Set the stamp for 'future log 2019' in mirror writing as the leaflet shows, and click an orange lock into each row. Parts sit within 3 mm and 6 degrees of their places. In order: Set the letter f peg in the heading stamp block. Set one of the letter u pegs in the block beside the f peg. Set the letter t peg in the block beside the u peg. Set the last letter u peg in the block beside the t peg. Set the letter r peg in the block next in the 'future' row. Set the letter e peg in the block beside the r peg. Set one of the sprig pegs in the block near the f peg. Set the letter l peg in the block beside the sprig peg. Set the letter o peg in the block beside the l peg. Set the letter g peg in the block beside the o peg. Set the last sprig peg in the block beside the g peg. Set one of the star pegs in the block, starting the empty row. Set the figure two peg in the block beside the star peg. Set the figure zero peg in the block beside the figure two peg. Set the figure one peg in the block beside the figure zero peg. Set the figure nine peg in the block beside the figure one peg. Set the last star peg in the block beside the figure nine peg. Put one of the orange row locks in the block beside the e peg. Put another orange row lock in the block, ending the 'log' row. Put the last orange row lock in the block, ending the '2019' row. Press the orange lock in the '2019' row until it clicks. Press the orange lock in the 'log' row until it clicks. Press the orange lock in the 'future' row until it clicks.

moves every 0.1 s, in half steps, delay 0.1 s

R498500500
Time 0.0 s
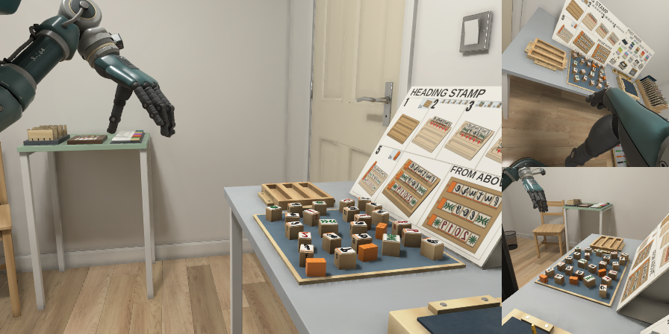C511 R449519436500600500598500481096t515488623i521606624m504606625r487607622l472604602e399516376

Rm500498500
Ri498500500m500481499r500489501l500498501
Ri496500500m500456485r500458494l502476507
Ri495500500m502445462r502437467l506446496
Rm502459456r503450448l507439468
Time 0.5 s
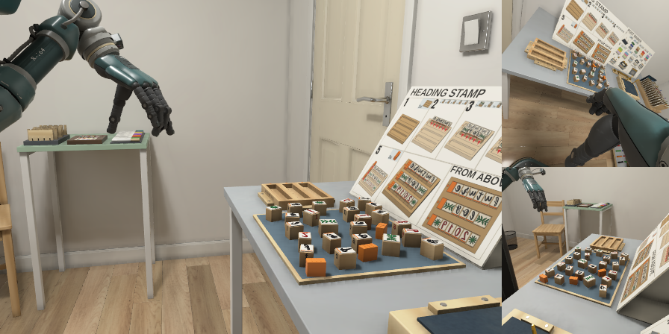C511 R449519436500600500598500481080t515488623i517606624m504561609r488562613l474576609e399516376

Ri498500500m502483469r502477457l505462455
Rl501489465
Rm500499494l500500486
Rm500500496r500500498l500502495
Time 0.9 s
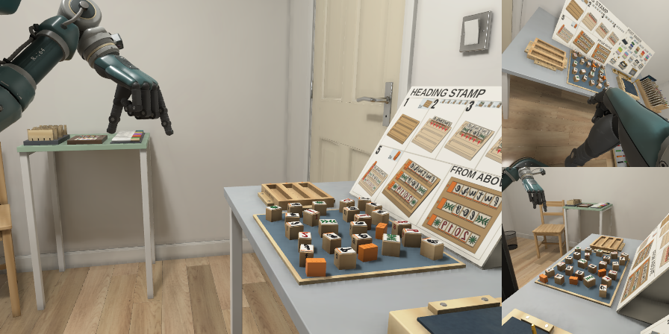C511 R449519436500600500598500481072t515488623i515605624m506544577r490539570l478538563e399516376

R500504500m500500497r500500498l500501497
R500516500r500500498e500516500
R498532500r500500498l501500499e500534500
R498546500l501500499e500544498
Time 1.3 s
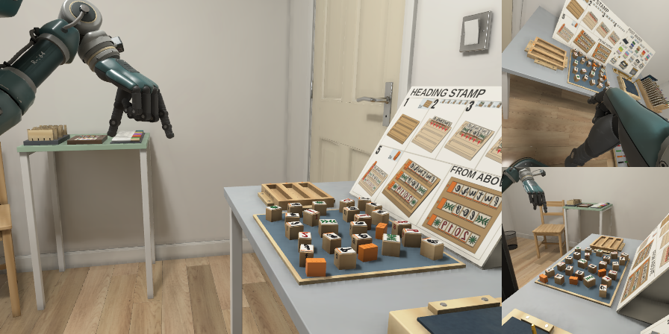C511 R449522436500600500598500481072t515488623i515605624m506544575r490539568l478539560e399519375

R498552500e497544496
R498550500r500501499e497544496
R500544502e498542500
R500538502r500501499e500540502
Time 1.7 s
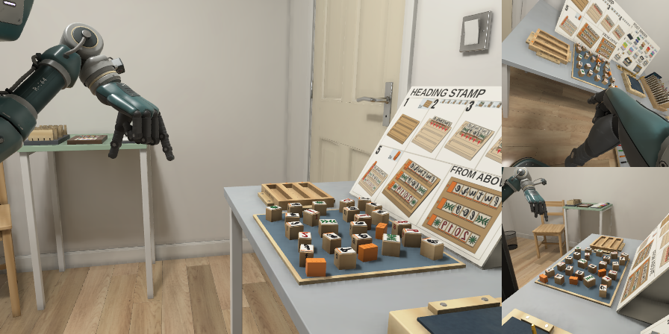C511 R449533436500600500598500481072t515488623i515605624m506544575r490540567l479539560e398529375

R498538500e500540502
R498540500e500542500
R498538500e502542502
R500528500e505540507
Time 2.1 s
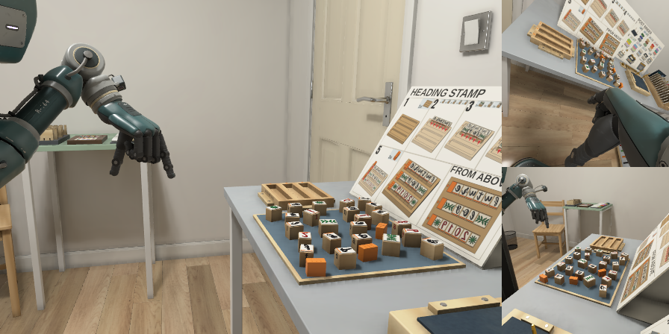C511 R449542436500600500598500481072t515488623i515605624m506544575r490540567l479539560e399537375

R500514500e505522505
hold
hold
R498502500
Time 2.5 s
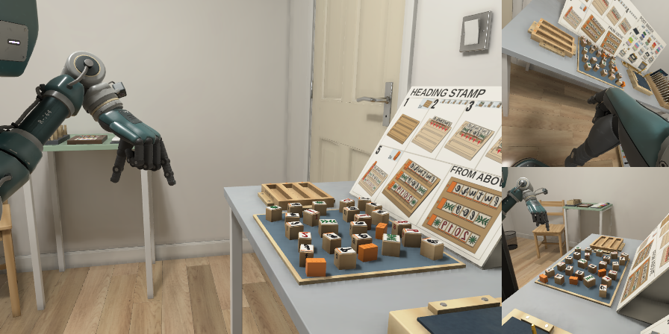C511 R449543436500600500598500481072t515488623i515605624m506544575r490540567l479539560e399540376

hold
hold
B502505504
B506514511
B511526520
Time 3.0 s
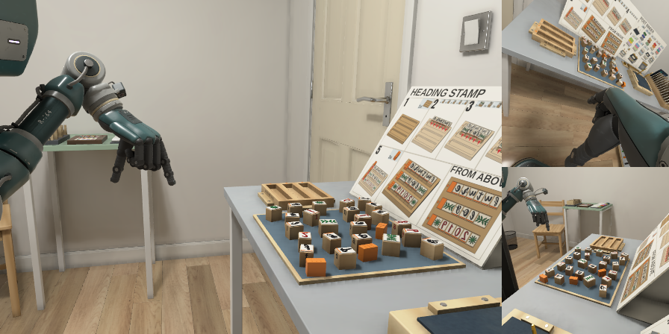C511 R450543440500600501599500483072t515488623i515605624m506544575r490540567l479539560e401540378

B516537529
B519546536
B522553541
B523557545
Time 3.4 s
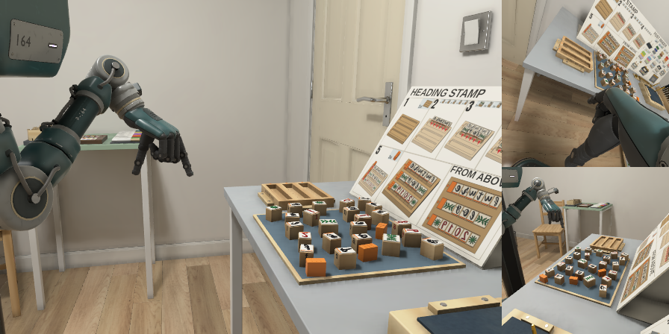C511 R458543467500600501600500494072t515488623i515605624m506544575r490540567l479539560e414540398

B524560548
B524561548
B523560547
B522555544
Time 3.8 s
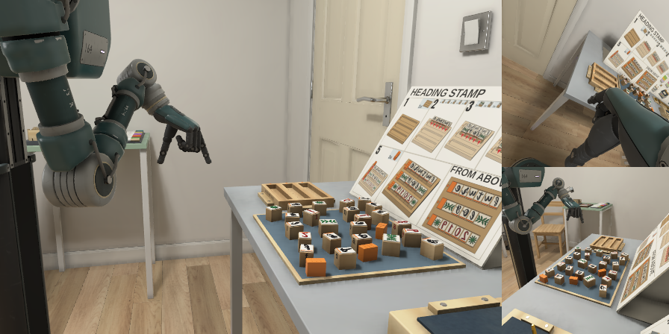C511 R462543502500600500600500508072t515488623i515605624m506544575r490540567l479539560e429540427

B520549539
B517542533
B513533526
B510522518
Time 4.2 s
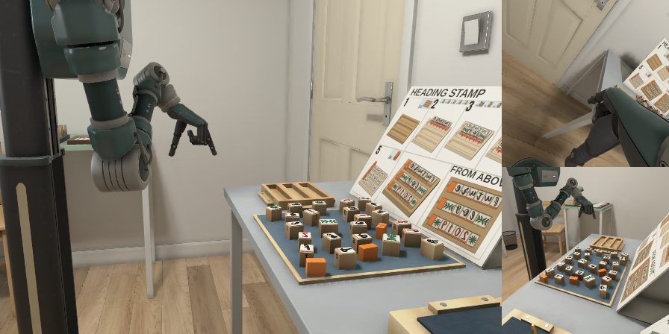C511 R462543526500600500598500518072t515488623i515605624m506544575r490540567l479539560e436540449

B505511509
hold
hold
hold
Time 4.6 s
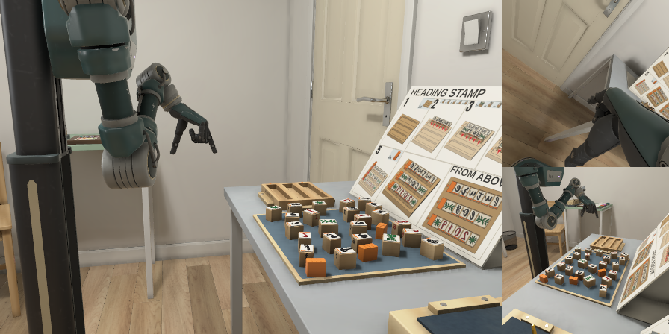C511 R462543527500600500598500519072t515488623i515605624m506544575r490540567l479539560e437540452

hold
hold
hold
hold
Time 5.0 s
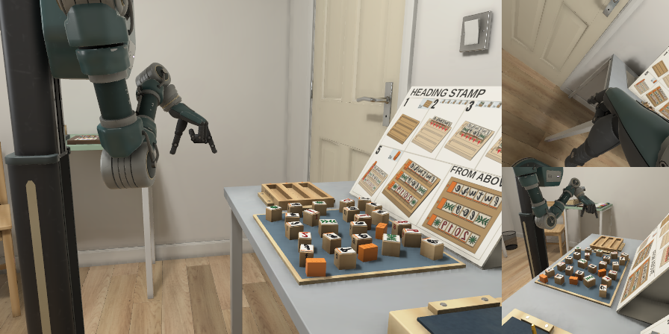C511 R462543527500600500598500519072t515488623i515605624m506544575r490540567l479539560e437540452

R498496500
R498490500t500506501i500495501
R500490500t500511501i500489501
Rt500512501i500488501
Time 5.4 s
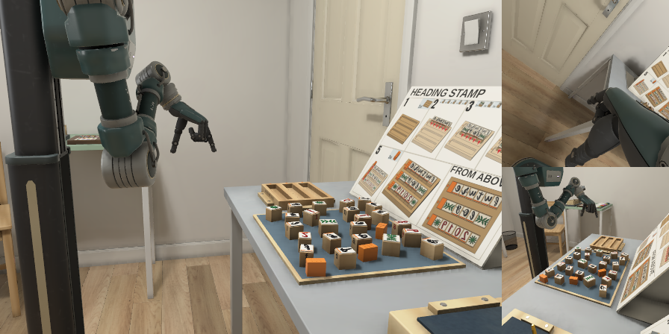C511 R462542527500600500598500519063t515494624i515599625m506544575r490540567l479539560e438540453

Rt500513500i500487500
Rt500513500i500487500
R498500500t500513500i500487500
Rt500513500i500487500
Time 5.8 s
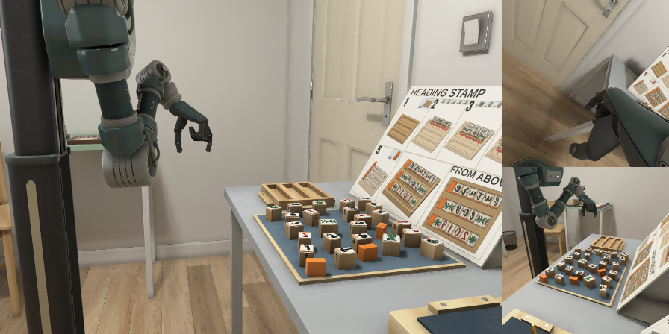C511 R462542527500600500598500519038t515510624i516582625m506544575r490540567l479539560e438540453

Rt500511500i500488500
R498500498t500509500i500495500
R496500499t500501500i500496500
Rt500502500i499498500
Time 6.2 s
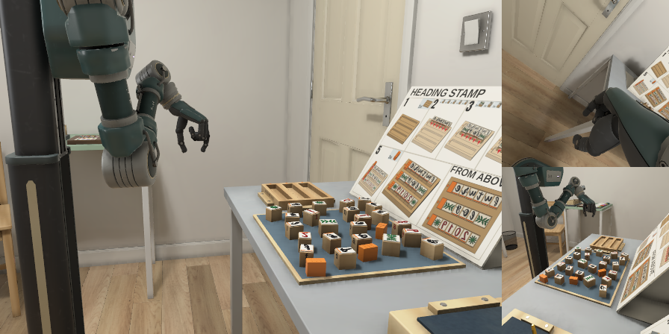C511 R462542527500600500598500519022t515521624i516573625m506544574r490540567l479539560e437540453

Rt500503499i500496499
Rt501518496i502482496m500500497r500500497l500500498
Rt500502500i500498500m500500499r500500499l500499500
R503500495t501512497i501489497m500500498r500500498l500500499
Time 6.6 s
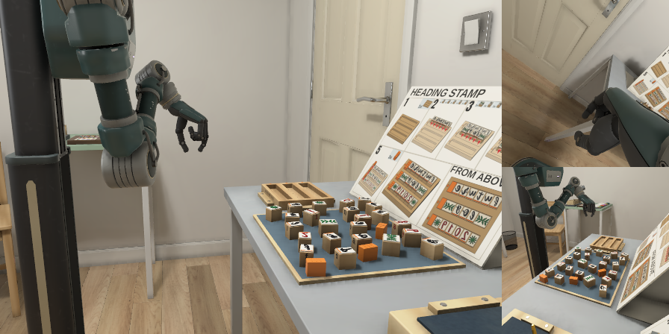C511 R461542527500600500598500519007t516531622i517561623m506544573r490540565l479539559e437540453

R510498488500496500500t499492502i498510502m500500502r500500501l500500501
R524494475500492500500e524504475
R539492460500490500500e541504459
R556488440500486500500e550504441
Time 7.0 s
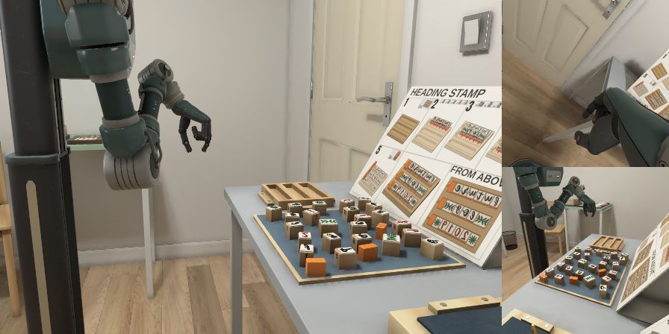C511 R466541522500600500597500523018t515524624i515570625m506544574r490540566l479539559e442541448

R571484423500480500500i500501500e552502421
R577484412500476500500e549498407
R578484409500476500500e546492401
R576484408500476500500
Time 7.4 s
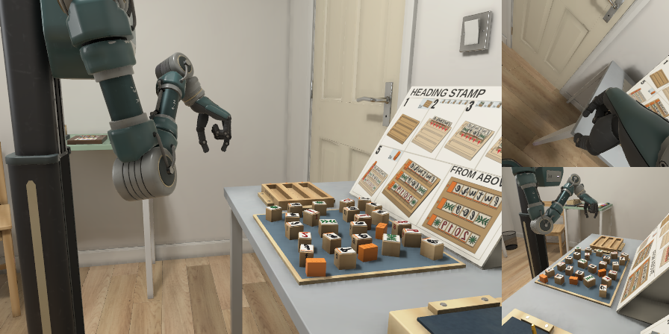C511 R485537501500600501591500541020t515523624i515571625m506544574r490540566l478539559e453540429

R574486408500476500500
R570488409500476500500
R566490408500476500500
R560492409500476500500
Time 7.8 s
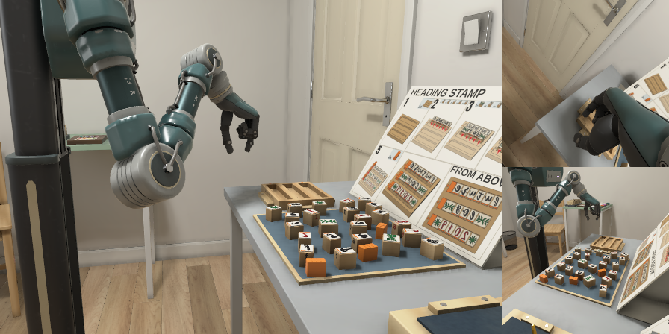C511 R499535483500600501583500555020t515523624i515571625m506544574r490540566l478539559e458534405

R555494408500478500500
R551498407500478500500
R546500403500476500500
R540502403500476500500
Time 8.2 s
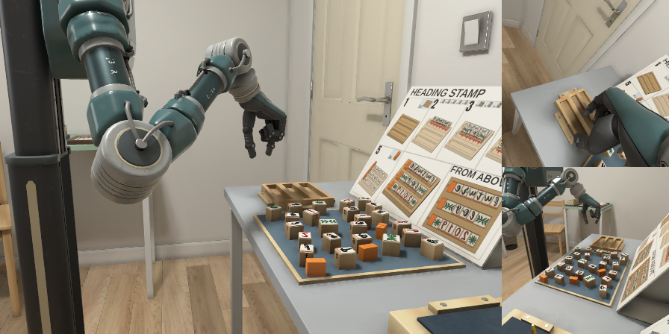C511 R510534463500600500572500569020t515523624i515571625m506544574r490540566l478539559e457522381

R536504403500476500500
R530506403500476500500
R528508401500476500500e463432434
R523510400500478500500e461440446
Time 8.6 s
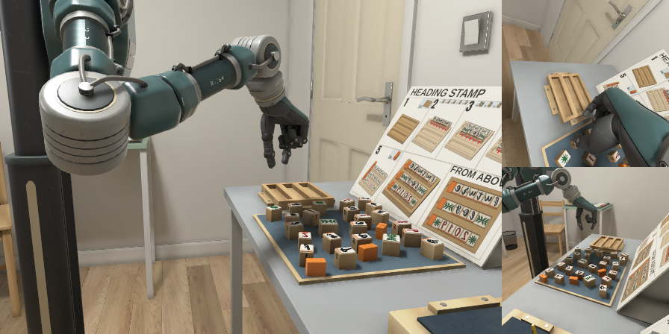C511 R518535441500600500559500581020t515523624i515571625m506544574r490540566l478539559e450506364

R517512401500476502500e465444456
R513514400500476500500e465454466
R511518398500476500500e469468477
R506520397500476500500
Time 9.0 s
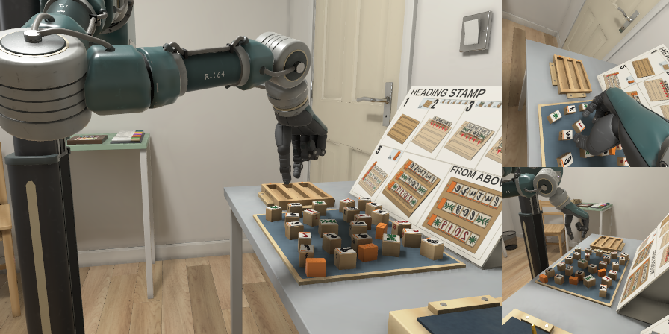C511 R522539416500600501542499591020t515523624i515571625m506544574r490540566l478539559e443497356

R503520398500476500500
R501520400498476500500
R500520406498478500500
R499518421498480500500
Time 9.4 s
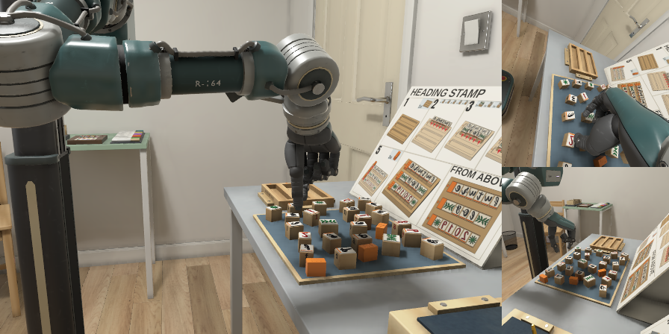C511 R523543395500600501526499596020t515523624i515571625m506544574r490540566l478539559e440494355

R496514436498484500500
R497508454498488500500
R499506472
R499502486500496500500
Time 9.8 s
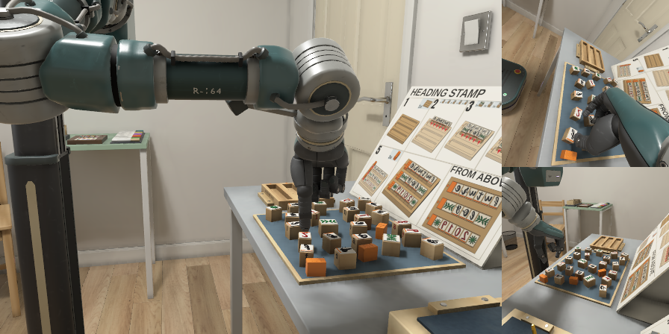C511 R523545386500600500519500598020t515523624i515571625m506544574r490540566l478539559e441494355

hold
hold
hold
hold
hold
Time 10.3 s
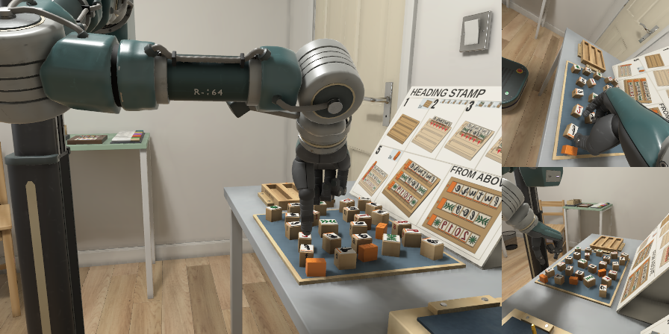C511 R522545385500600500518500598020t515523624i515571625m506544574r490540566l478539559e441493355

R496498503
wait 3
R495514497498500500500
R495528493
R495528495
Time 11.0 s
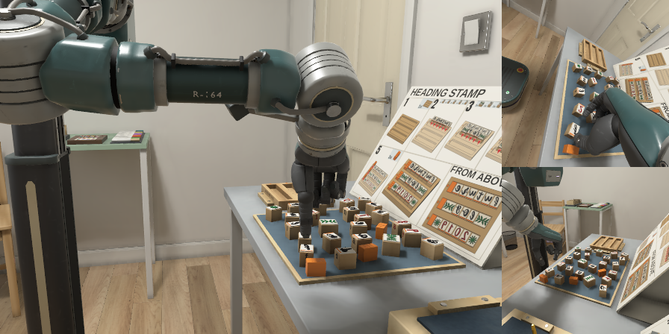C511 R522549384499600500518500598020t515523624i515571625m506544574r490540566l478539559e441494355

R496522501
R496520503
R496522503
R498518500
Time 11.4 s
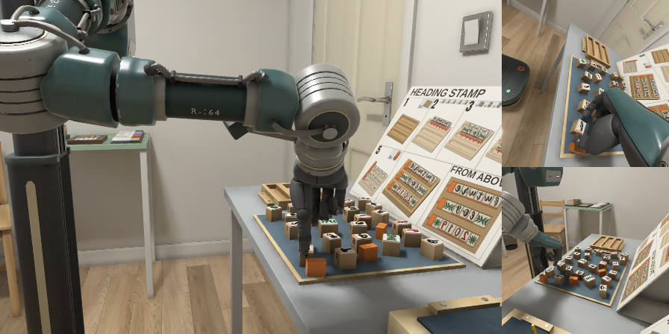C511 R522554384499600500518500598020t515523624i515571625m506544574r490540566l478539559e441497356

R498512500
hold
hold
hold
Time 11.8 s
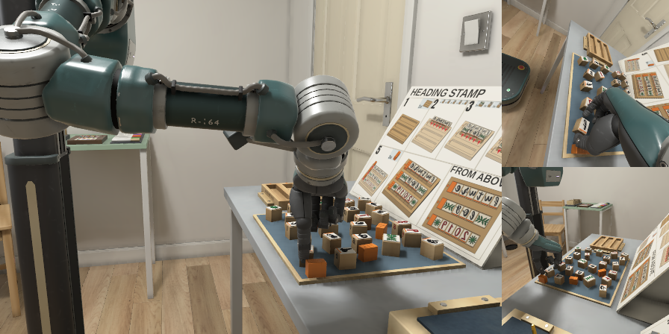C511 R522555384499600500518500598020t515523624i515571625m506544574r490540566l478539559e441497357

R498500502t501506500i500495500
hold
Rt500505500i500495500
Rt500505500i500495500
Rt500503499i500497499
Rt501511497i502489497m500500498r500500498l500500498
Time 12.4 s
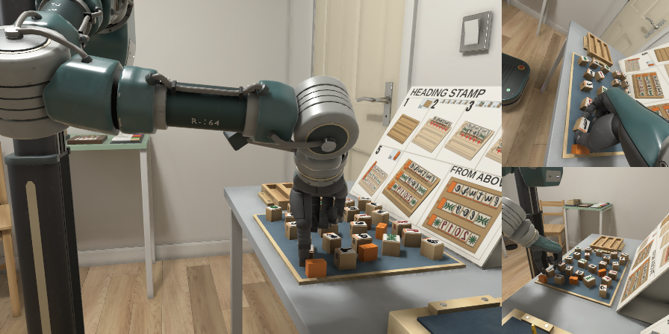C511 R522556384499600500518500598012t515528625i515566626m506544574r490540566l478539559e441498357

Rt502518494i503482494m500500497r500500497l501500497
Rt502521493i503480493m500500497
R498494500i503479493m500500497r500500497l501501497
R498486500m500500497r500500497
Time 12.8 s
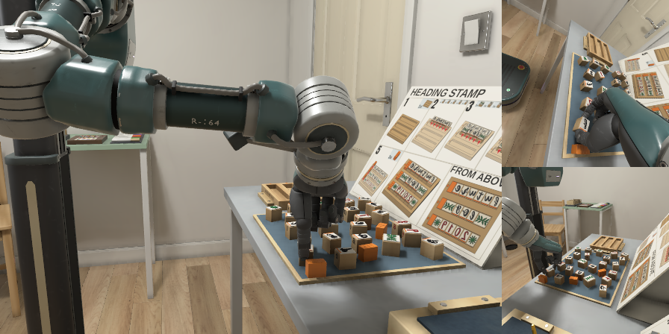C511 R522556384499600500518500598010t515530624i516565625m506544571r490540563l479539557e441497357

R496474503m500500497l500500498
R496462503m500500497r500500497l500500498
R499458506
R501462514500504500500m500500497r500501497l500501498
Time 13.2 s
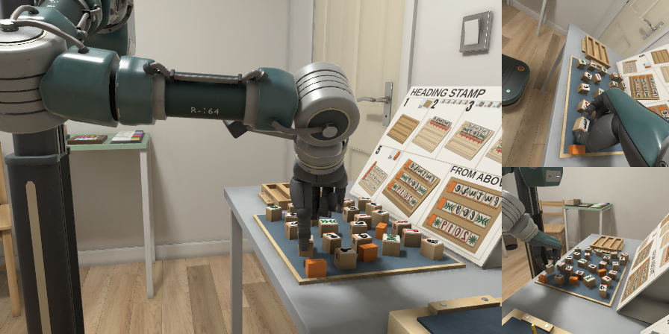C511 R522549384500600500518500598010t515530624i516565625m506544568r490540559l479540554e441495355

R505470527502512500500
R509478545502520500500m500500497l500501498
R513484567504528499500r500501499
R519490586506538499500e497512505
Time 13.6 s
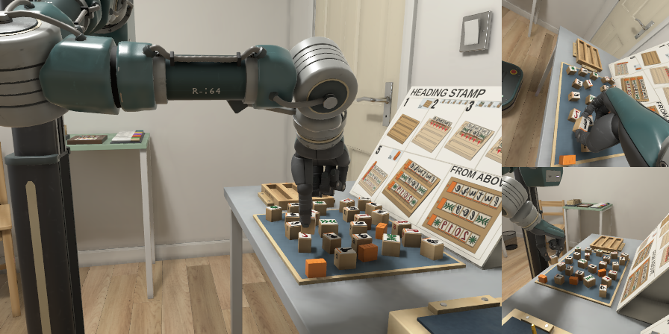C511 R524544394500600501532499595010t515530624i516565625m506544564r490541557l478541551e440495355

R523494597506544497500m500501499r500501499e500516508
R521496600505544495500
R522496602505544495500
R522496602505544495500t503520494r499501499
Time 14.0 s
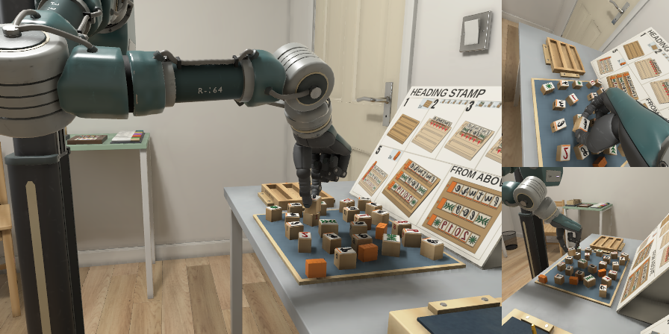C511 R529543415502600505560495580010t515530624i516565625m506545563r490542556l478541551e442499358

R522496602505544493500e522558541
R522496604503544493500e526578560
R522496604503544493500e531588577
R524496603503544493500e534588593
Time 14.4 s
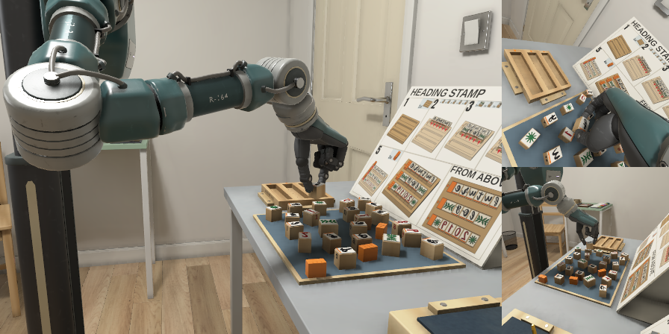C511 R534542434507600506580491559010t516530624i516565625m506545563r490542556l478541551e448515370

R521498598503542493500
R520504592503540493500
R517510578501534494500
R512514563499528494500
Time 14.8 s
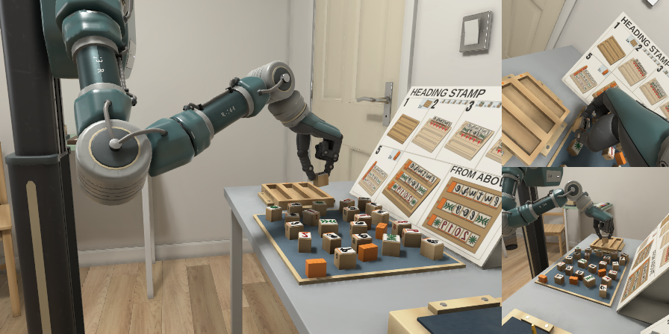C511 R539543454513599506594486532010t516530624i516565625m506545563r490542556l478541551e454530392

R509514545499520494500
R504512530499512496500
R501508516500506498500
hold
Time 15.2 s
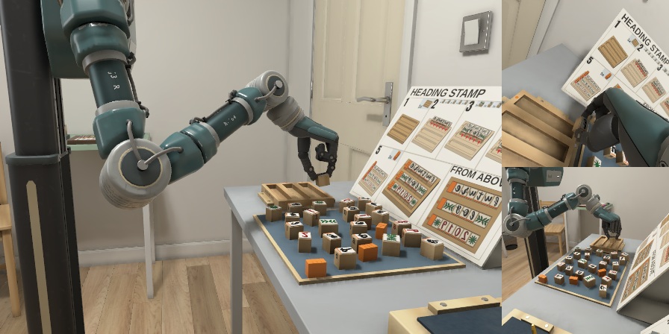C511 R541546462516599504597484520010t516530624i516565625m506545563r490542556l478541551e455534402

R498500502
hold
hold
R496502503502500498500
R495506505
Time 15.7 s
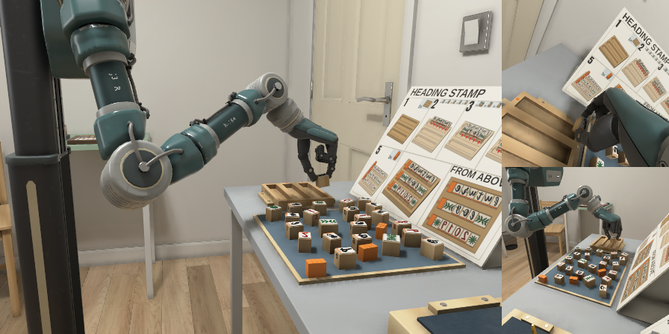C511 R541546463517599504597483519010t516530624i516565625m506545563r490542556l478541551e454534402

R494510503
R496514503
R496518501
R496518503
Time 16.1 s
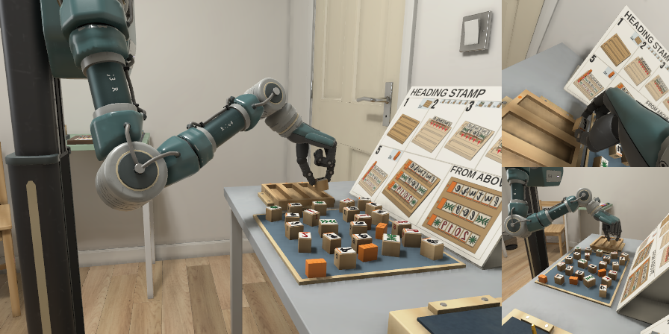C511 R541550463517598504597483519010t516530624i516565625m506545563r490542556l478541551e453535402

R498514502
R498510500
R494506501
R494502499500500502500
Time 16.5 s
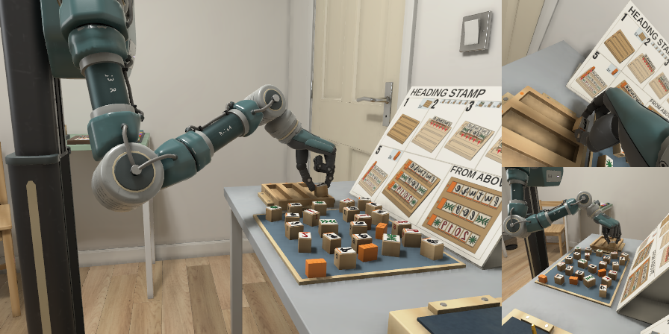C511 R540552463517598504597483519010t516530624i516565625m506545563r490542556l478541551e451535402

R498504500500500510500
R506506501496500519500
R508508500494498522500
R506508501496498519500
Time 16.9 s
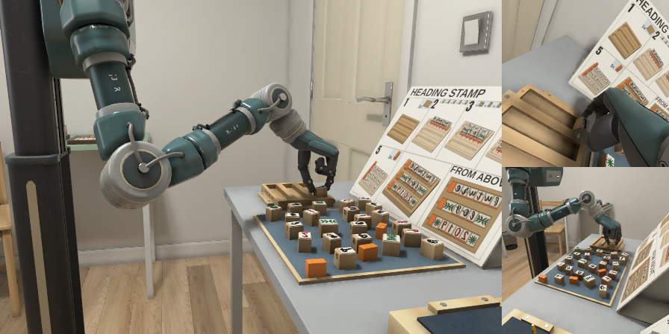C511 R541553463506600502598494520010t516530624i516565625m506545563r490542556l478541551e457534403

R502506500498500511500
R500502500499500504500t503520493r500501500
hold
hold
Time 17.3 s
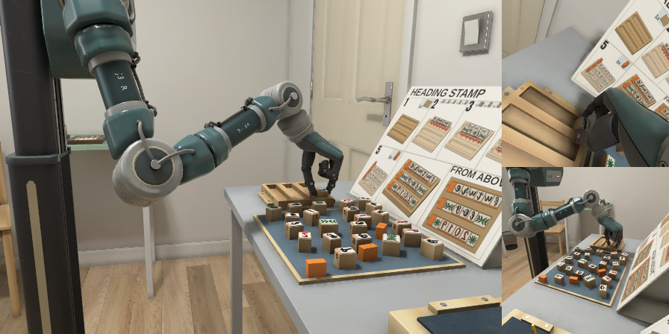C511 R541555462500600501598500520010t517530624i516565625m506545563r490543556l478541551e459534404

hold
Rt501510497i500489497
Rt499500500i500499500
R498500500t500499500i501501500
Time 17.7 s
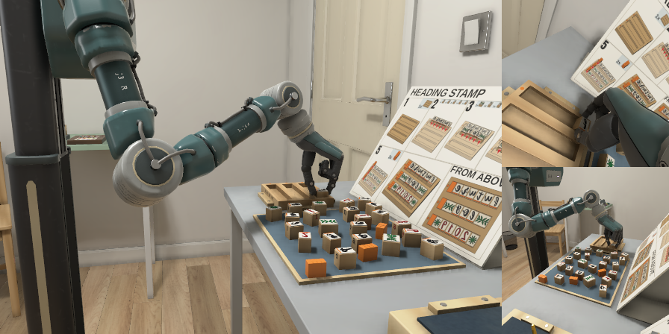C511 R542555463500600502598500520012t516528624i516566626m506545563r490543556l478541551e459534404

Rt500499500i501502500
Rt500499500i500502500
Rt500498500i500502500
hold
Rt500497500m500499502r500499502l500499501
Ri499500500m500499506r500498503l500499503
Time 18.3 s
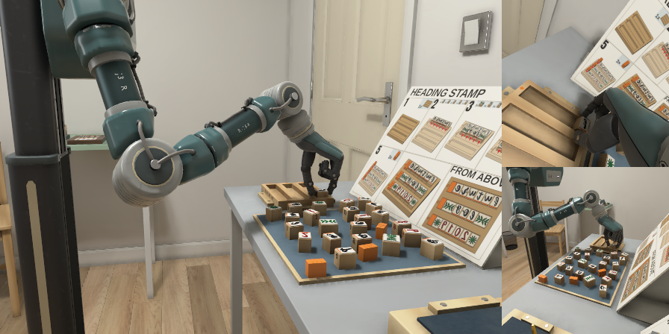C511 R542555462500600501598500520016t516526624i516569626m506545564r490543556l478541551e459534404

Rt499499500m500498507r500498507
R498496502i499500500m500499507r500500504l501499505
R498494502m500500502r500500503
R498490502m500500502r500500502l500500503
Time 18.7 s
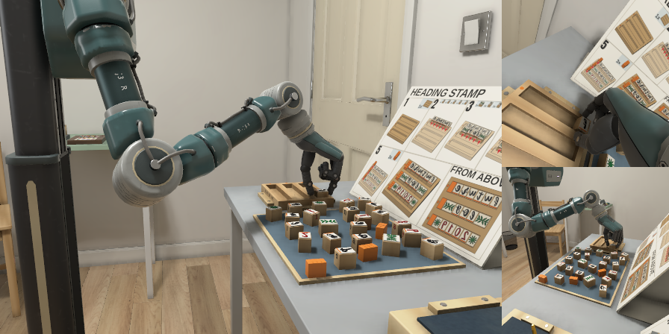C511 R542554462500600501598500520016t515524624i515569626m506543571r490541562l478540556e459534404

R498486502m500500502l500500502
R498480500r500500502
R498472500m500501502r500500502l501500501
R497470496500502500500l501500501
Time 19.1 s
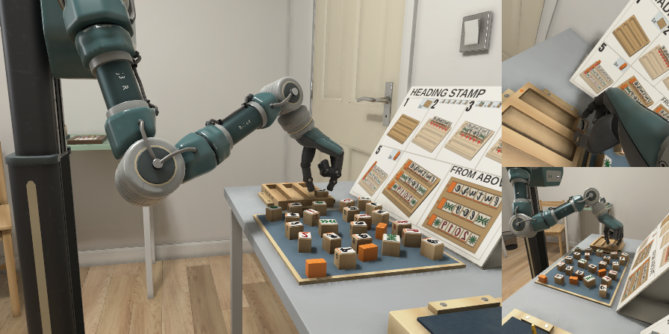C511 R541550462500600502598500520016t515525624i515569626m506543573r490541565l478539558e461533404

R494472491r500499501
R486478478500504500500r500499501
R477482464500506500500l500500501
R467488443500510500500
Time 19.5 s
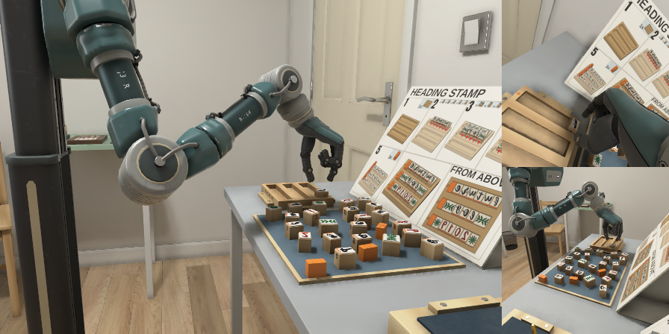C511 R540546459500600502598500518017t515525624i515569626m506543574r490540566l479539559e459532401

R459494426498514500500
R455498417498516500500
R453500415500516500500
R454502419500514500500
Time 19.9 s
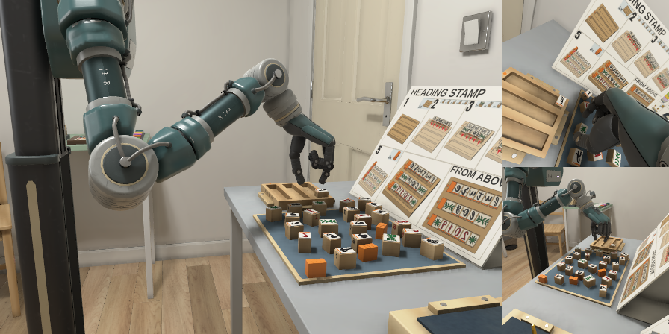C511 R531545442500600502600499508017t515525624i515569626m506543574r490540566l479539560e447530390

R457506425498512500500
R465510435498512502500
R472514448500510502500
R479514463500508500500
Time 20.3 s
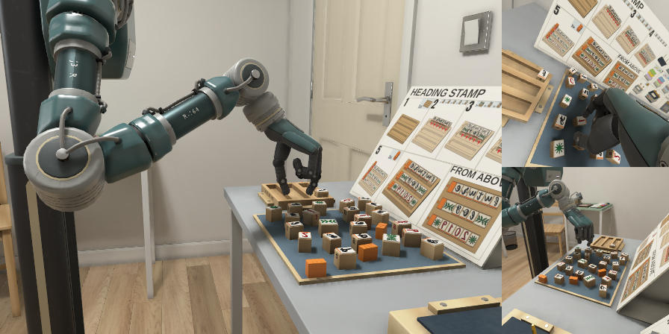C511 R523546427500600502600500498017t515525624i515569626m506543574r490540566l479539560e433527381

R486510478
R492506489
hold
R498500500
